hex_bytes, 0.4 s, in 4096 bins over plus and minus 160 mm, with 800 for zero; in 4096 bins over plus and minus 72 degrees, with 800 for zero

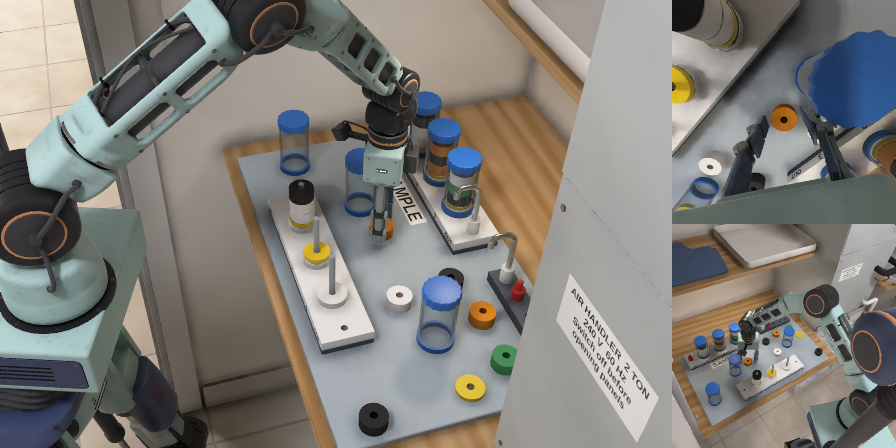R 87 948 1025, 0 100 0, 21 0 98, 58. Base. Camera 989, 0 68 73, 100 -1 0

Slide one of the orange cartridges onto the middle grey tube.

80080180F800800800BA0800800800
